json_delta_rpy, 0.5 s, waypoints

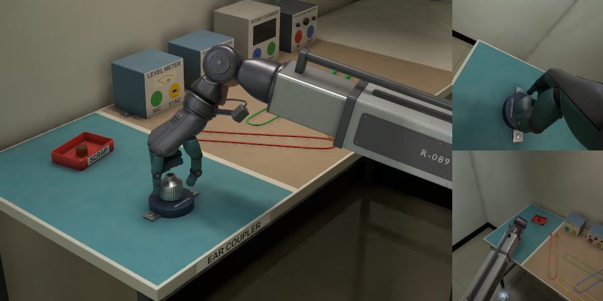R 687 52 52, 0 0 -100, 68 73 0, 26, tips 14 16 121, 13 80 123, 7 34 76, -8 29 70, -18 31 62. Base. Camera 214 1041 695, 31 -83 -47, -94 -35 0

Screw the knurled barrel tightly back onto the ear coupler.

{"arm": {"position": {"x": 9.5, "y": -7.2, "z": -5.0}, "rotation": {"roll": 0.3, "pitch": -0.1, "yaw": -0.3}, "grip": 0.27, "thumb": {"thumb_x": 1.0, "thumb_y": -0.1, "thumb_z": 1.0}, "index": {"index_x": 1.9, "index_y": -1.8, "index_z": 0.8}, "middle": {"middle_x": -0.9, "middle_y": 1.9, "middle_z": 8.8}, "ring": {"ring_x": 0.0, "ring_y": 1.8, "ring_z": 7.2}, "little": {"little_x": -0.2, "little_y": 1.3, "little_z": 7.8}}, "base": {"forward": 0.0, "left": -0.1, "turn_left": 0.0}}
